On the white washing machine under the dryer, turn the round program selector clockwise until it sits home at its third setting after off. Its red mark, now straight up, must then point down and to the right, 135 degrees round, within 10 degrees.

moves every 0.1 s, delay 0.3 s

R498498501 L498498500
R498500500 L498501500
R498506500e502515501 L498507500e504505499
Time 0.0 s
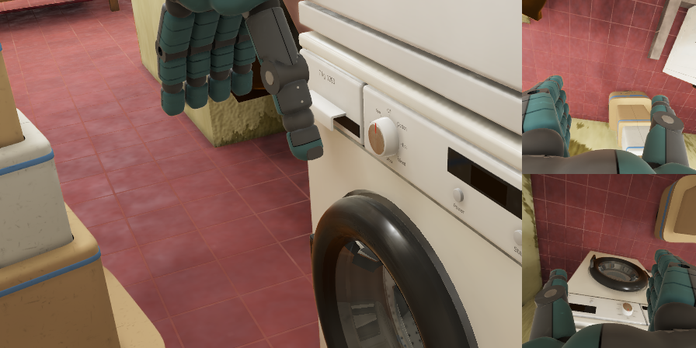C526 R493564416499600500448500585156t500404681i543593684m514593684r486593684l457593684e422455421 L460562690500600500553500415156t500597680i543407683m514407683r486407683l457407683e386496652

R498514500e502522501 L498516500e504515500
R498521501e502530502 L497523500e504520499
R499524500e501534502 L498525500e504518499
R498523500e501533502 L498524500e504517499
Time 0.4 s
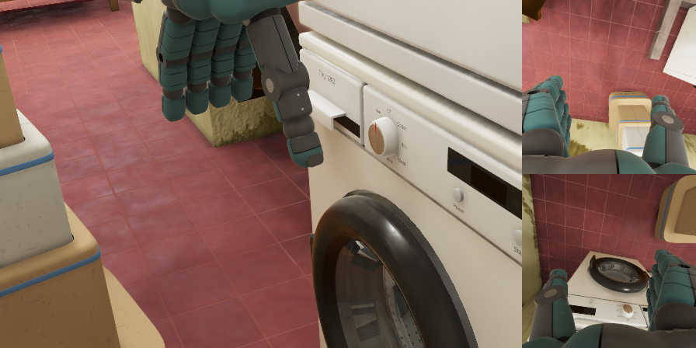C526 R493567416499600500448500585156t500404681i543593684m514593684r486593684l457593684e422457421 L460565690500600500552500415156t500597680i543407683m514407683r486407683l457407683e386497652

R497519501e501527502 L498519500e504517499
R498516501e502524501 L499517500e504517500
R498514500e503521501 L498515500e504517500
R498509500e503516501 L498510500e504514500
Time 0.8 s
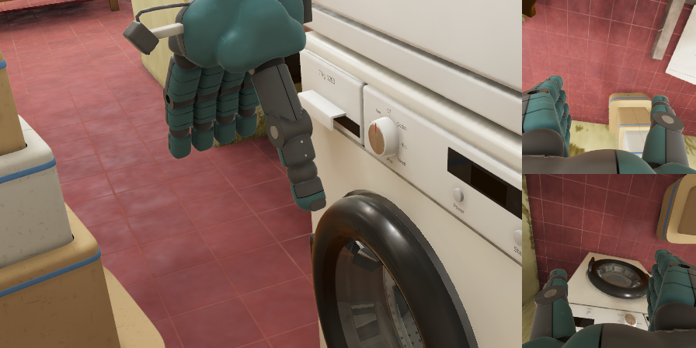C526 R493578416499600500448500585156t500404681i543593684m514593684r486593684l457593684e421469421 L460577690500600500552500415156t500597680i543407683m514407683r486407683l457407683e386507651

hold
hold
hold
L498499500
